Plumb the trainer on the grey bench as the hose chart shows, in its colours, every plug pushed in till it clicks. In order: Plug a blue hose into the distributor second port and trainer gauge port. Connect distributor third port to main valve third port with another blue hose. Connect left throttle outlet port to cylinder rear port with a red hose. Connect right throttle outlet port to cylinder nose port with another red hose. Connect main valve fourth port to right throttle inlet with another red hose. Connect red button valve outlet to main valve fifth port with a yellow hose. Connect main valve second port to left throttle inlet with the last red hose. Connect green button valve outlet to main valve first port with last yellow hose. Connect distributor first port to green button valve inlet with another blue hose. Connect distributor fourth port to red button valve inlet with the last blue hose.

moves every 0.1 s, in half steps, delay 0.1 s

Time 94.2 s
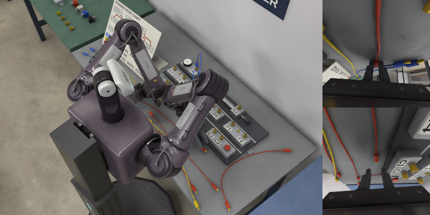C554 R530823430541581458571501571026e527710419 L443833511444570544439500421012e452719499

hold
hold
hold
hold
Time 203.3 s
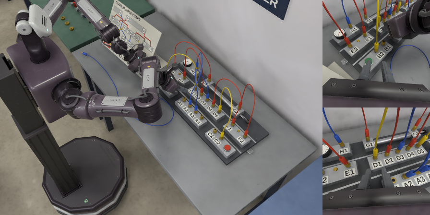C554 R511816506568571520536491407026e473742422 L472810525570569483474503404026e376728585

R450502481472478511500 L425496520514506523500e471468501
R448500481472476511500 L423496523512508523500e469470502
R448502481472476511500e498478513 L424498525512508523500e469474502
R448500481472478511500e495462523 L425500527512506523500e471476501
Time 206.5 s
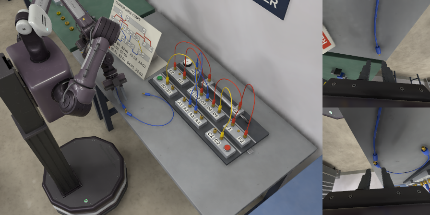C554 R435823491534574442586500551026e432711490 L371823589459581541429500429026e359711584

hold
hold
hold
R501500496 L501500497
L503500495
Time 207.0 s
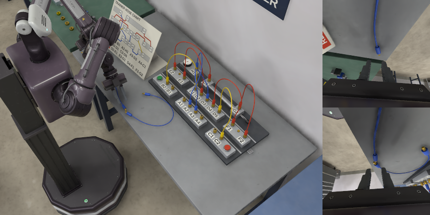C554 R435823491534574442586500551026e433712490 L371823588459581541429500429026e358711585

R501500496 L503498495
hold
hold
R499516496 L499506496506488506500
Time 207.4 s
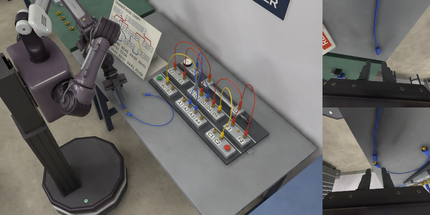C554 R435823491534574442586500551026e433712490 L371823588459581541429500429026e359712585

R499532496500502500500 L498512494511478513500
R501538496 L501518496511474515500
R501534497502502499500e513532515 L499522496511474513500
R499526498e518532511 L494524496508480510500
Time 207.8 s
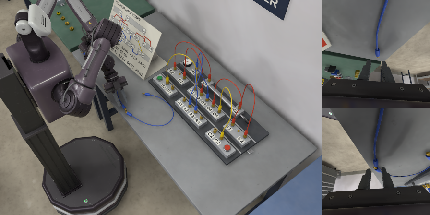C554 R435828491534574442586501550026e434716493 L371825588449576540437500422026e368716583

R499520496e515528508 L494526496504486507500
R499512496e508518506 L497524497
L499520498
R499498498 L501512497502500499500
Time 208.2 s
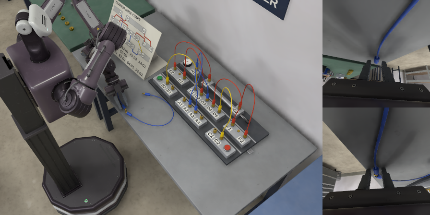C554 R435834491534574442587500550026e437721494 L370832587439570536449499414026e375723583

hold
hold
R499500498500500500474 L499498498500500500474
hold
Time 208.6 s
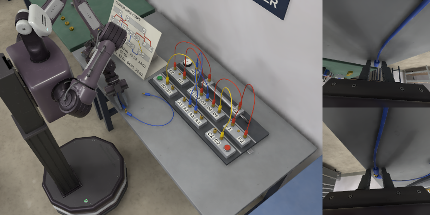C554 R435833491533574442587500550026e437721494 L370833587439570536449500414026e377725583

hold
hold
hold
hold
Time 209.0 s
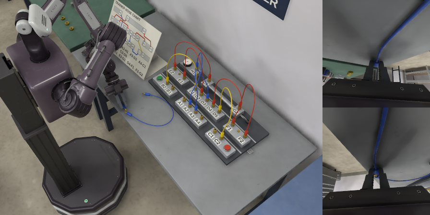C554 R435834491533574442587500550013e437721494 L370833588439570536449500414012e377725583

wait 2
R499474498504502501500 L510482492498498494500
R497450499513506500500 L521468487498496486500e475462495
R498438494521512500500e521440436 L530466484496494476500e461456498
R503438489527514498500e514426420 L538470481495490470500
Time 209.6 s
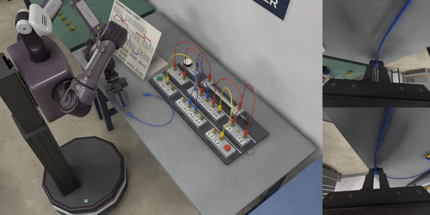C554 R435828491532577445588498548012e439717490 L373830587442574534450501413012e374721583

R508436487531516498500e518428401 L546476479491488467500
R512436486532518500500e529442388 L551480477491488465500
R520440485532518500500 L557482475493488465500
R527444485534518500500 L560484472493490465500
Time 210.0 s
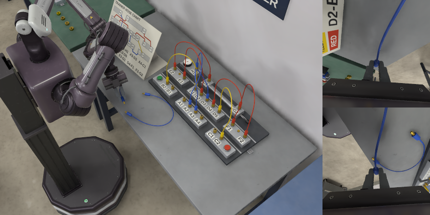C554 R436816489528586458592489538012e444702468 L381826583456586527457507410012e361714585

R534448489533518498500 L564486471493490465500e462508519
R541454495533518498500e523502383 L567486468493488465500e470512518
R547462504531516498500e525516395 L569488465493488465500
R553470508531516498500e520524407 L572490462493488465500
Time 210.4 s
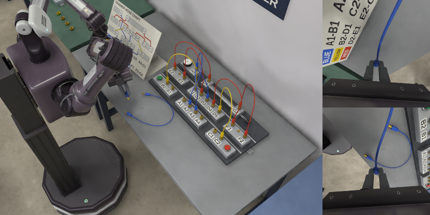C554 R443804487524594477596480521012e449698441 L395822577479596519468512406012e353714589

R557478513533518498500e517528417 L576490456493490465500
R557484515533518498500e515532424 L579490451493490465500
R558488517533518498500e520544431 L581490444493488465500
R557492519533518498500e525556435 L581492440493488465500
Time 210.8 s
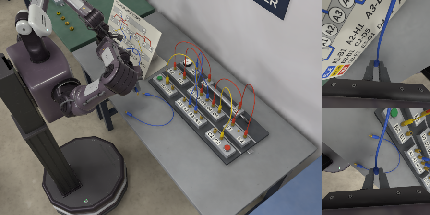C554 R456798490523597500597477500012e453704421 L413820567507599512481513403012e352716590

R559496519534516500500e529568440 L582492435493490465500
R561496520533516498500e524570444 L582490429492490463500
R561500518533518498500e515568449 L583490425492488463500
R560502516533518498500e511572450 L580492422493488465500
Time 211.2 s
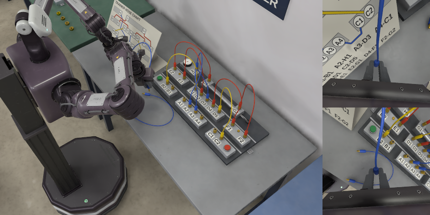C554 R470797494525594521596478482012e458718407 L432818553532594509493511401012e359718589

R559502514531516498500e510574453 L579490420493490466500
R560504510531516498500e503574457 L579490420493490466500
R561508506531516498500 L580490422491490467500
R560508504529514499500 L578488424492492469500
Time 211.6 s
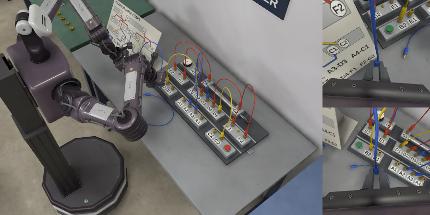C554 R484798497530587540592484465012e460734396 L450816535554584508504506400012e374720582

R559510500528514497500 L582484429496494474500
R557512494528516497500 L585482437498494482500e565550460
R555516488529514499500 L588480446499496490500
R553520487527514500500 L591478458
